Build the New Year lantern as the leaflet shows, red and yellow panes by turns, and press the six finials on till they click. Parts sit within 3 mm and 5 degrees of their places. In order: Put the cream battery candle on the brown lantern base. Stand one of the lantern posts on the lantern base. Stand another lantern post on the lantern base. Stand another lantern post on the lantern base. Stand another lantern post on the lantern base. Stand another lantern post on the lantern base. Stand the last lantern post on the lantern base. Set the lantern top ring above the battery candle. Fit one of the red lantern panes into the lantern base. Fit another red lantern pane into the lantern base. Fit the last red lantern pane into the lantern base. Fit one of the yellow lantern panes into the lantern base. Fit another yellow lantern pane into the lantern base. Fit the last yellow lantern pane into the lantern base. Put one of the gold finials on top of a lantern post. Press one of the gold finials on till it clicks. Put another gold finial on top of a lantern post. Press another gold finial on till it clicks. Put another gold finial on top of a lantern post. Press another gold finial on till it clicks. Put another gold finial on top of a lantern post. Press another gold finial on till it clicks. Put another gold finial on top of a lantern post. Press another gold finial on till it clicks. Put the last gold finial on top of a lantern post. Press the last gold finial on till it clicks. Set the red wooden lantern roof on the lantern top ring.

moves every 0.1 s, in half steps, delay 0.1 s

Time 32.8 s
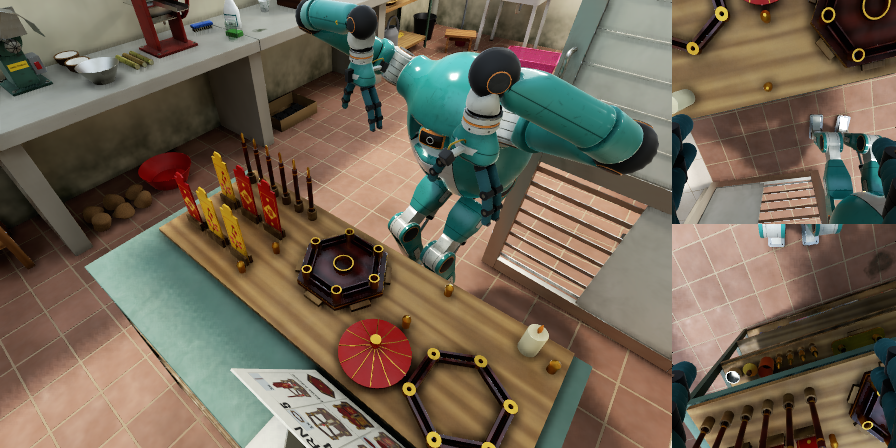C544 R513628492500600499555499417126t500425646i512574647m488574647e478583557 L556617390499600500445500583126t500575645i512426647m488426647e622593392

hold
R500494500e496504496 L500494500
R502482500e489510489 L502482502e502484502
R502468500e489504485 L502466502e502470504
R502456502498500502500e493492485 L502454502498500502500e500462504
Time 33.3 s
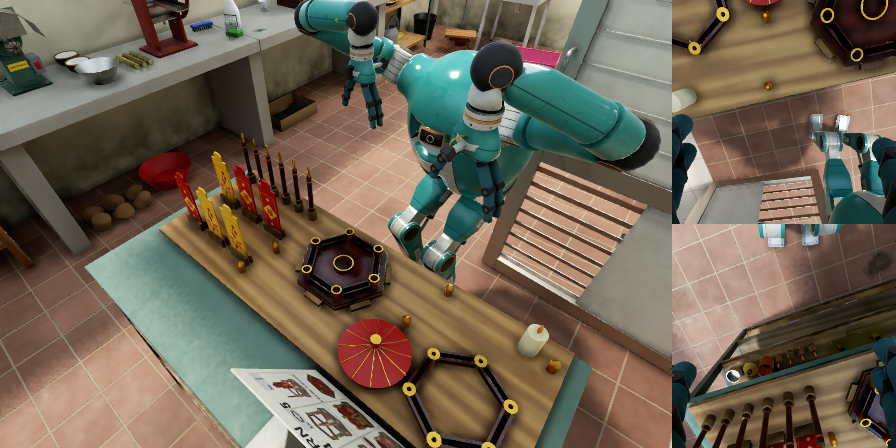C544 R514625492500600499555499417126t500425646i512574647m488574647e477584556 L556614391499600500445500583126t500575645i512426647m488426647e622592392

R502444502e499482486 L502444502e501454506
R502448502e501476490 L502448500e501454506
R500458500e504472496 L500454500e502456504
R500458500500500502500e508466499 L500456502e503454506
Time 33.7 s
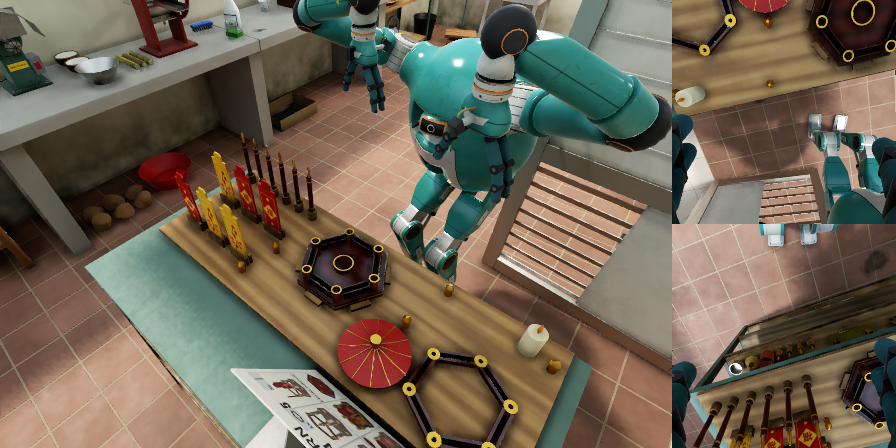C544 R514612493499600498555499417126t500425646i512574647m488574647e477579553 L556601391498600499445500583126t500575645i512426647m488426647e622580393

R500456500e510466499 L502456502498500502500e505456506
R502458502e510466503 L502458500e505460506
R502458502e512466505 L502458500e503458508
R500464500e512472505 L500462500e501462508
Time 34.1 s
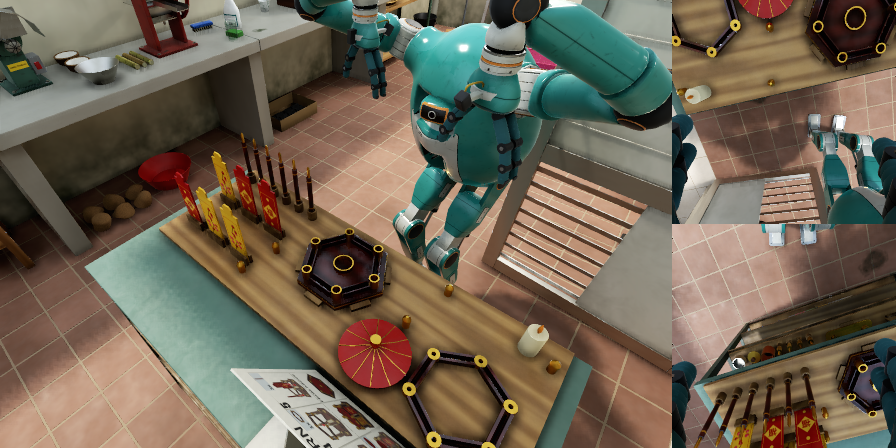C544 R514604493498600498555499417126t500425646i512574647m488574647e479573554 L557592391497600498445500583126t500575645i512426647m488426647e623572394

R500468500e514474505 L500468500e499466506
R498470500e517474507 L498472498e499466508
R496478498502500498500e517482507 L496480498502500498500e497466510
R496496496e512500501 L494498497502500496500e495476511
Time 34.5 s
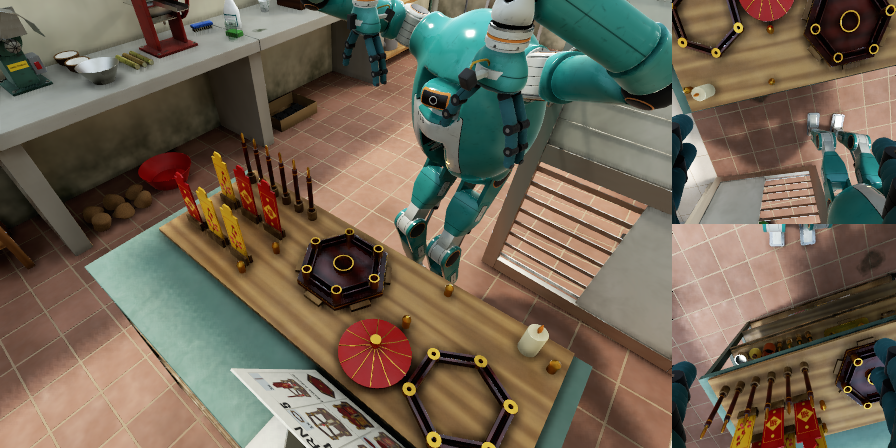C544 R514596493499600499555500417126t500425646i512574647m488574647e483566555 L557585391498600499445500584126t500575645i512426647m488426647e623563397

R496504496502500498500e506512497 L493506495502500498500
L496508496
hold
R500496500
